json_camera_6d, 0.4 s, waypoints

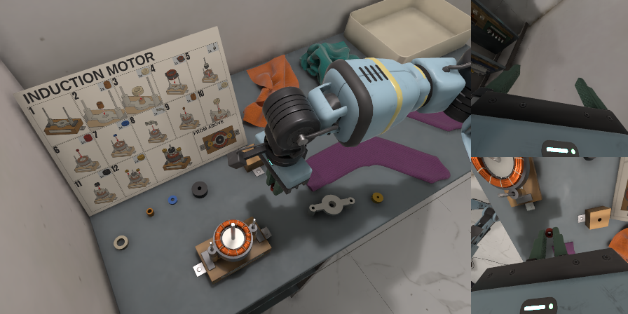R 81 56 642, -1 55 84, -49 -73 47, 15. L 169 797 505, -60 20 78, -33 82 -46, 110. Base. Camera 1507, 0 -54 -84
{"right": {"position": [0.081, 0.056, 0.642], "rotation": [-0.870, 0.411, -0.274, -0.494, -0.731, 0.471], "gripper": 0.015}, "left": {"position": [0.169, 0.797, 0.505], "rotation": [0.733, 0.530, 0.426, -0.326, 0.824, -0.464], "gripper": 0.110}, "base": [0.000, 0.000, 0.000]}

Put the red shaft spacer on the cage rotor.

{"right": {"position": [0.000, 0.102, 0.532], "rotation": [-0.870, 0.411, -0.274, -0.494, -0.730, 0.473], "gripper": 0.007}, "left": {"position": [0.169, 0.797, 0.505], "rotation": [0.733, 0.530, 0.426, -0.326, 0.824, -0.464], "gripper": 0.110}, "base": [0.000, 0.000, 0.000]}
